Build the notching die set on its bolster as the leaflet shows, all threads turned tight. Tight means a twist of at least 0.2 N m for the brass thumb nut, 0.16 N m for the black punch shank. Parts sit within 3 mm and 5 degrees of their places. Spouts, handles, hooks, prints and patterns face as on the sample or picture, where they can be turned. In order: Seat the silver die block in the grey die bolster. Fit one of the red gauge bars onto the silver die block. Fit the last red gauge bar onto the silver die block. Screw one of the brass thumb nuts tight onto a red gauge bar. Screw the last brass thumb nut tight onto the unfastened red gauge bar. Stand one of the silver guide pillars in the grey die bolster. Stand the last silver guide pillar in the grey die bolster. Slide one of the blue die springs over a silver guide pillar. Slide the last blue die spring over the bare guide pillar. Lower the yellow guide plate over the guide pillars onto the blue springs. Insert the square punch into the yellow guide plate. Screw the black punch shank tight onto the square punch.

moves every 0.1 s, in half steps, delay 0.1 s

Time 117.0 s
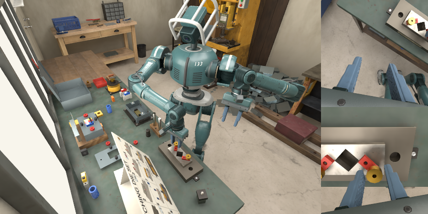C538 R515683401501600501420500560034e462619454 L573639392482595475419500559044e649617421

R500500500500392500500
R500500500500392500500
R500500500498392498500
R500500500498390498500
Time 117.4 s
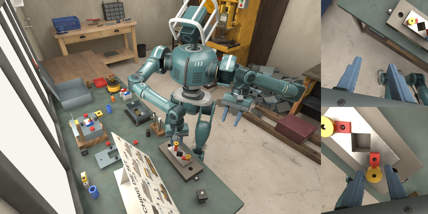C538 R515683401501600501402501482034e462620454 L573639392482595475419500559044e649617421

R500500500500390500500
R500500500500392500500
R502500500500392500500
R500500500498392500500
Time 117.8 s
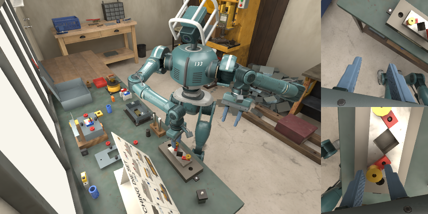C538 R515683401501600501447501415034e462620454 L573639392482595475419500559044e649617421

R500500500498390500500
R500500500500392500500
R500500500500392500500
R500500500500392498500
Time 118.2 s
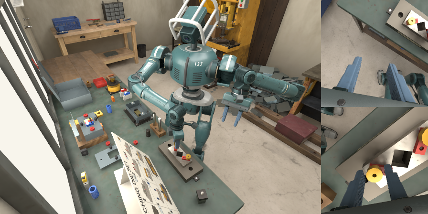C538 R515683401501600501527500404034e462620454 L573639392482595475419500559044e649617421

R500500500500392500500
R500500500500390500500
R500500500500390500500
R500500500498392500500
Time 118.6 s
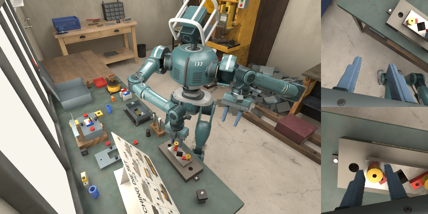C538 R515683401501600501589500455034e462620454 L573639392482595475419500559044e649617421

R500500500498392500500
R500500500500392500500
R500500500500398500500
R500500500500436500500
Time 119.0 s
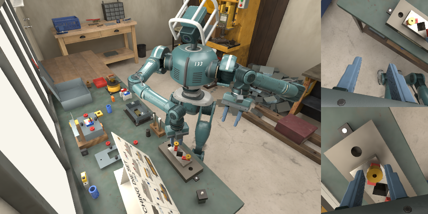C538 R515683401501600501594499535034e462620454 L573639392482595475419500559044e649617421

hold
hold
R500500500500500500500
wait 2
R500500500500508500466
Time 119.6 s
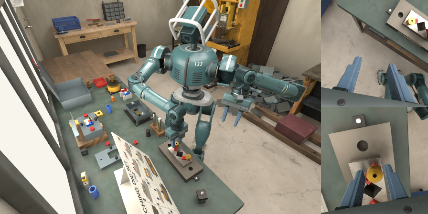C538 R515683401501600501580499560034e462620454 L573639392482595475419500559044e649617421

R500500500500522500500
R500500500500556500500
R500500500500592500500
R500500500500606500500
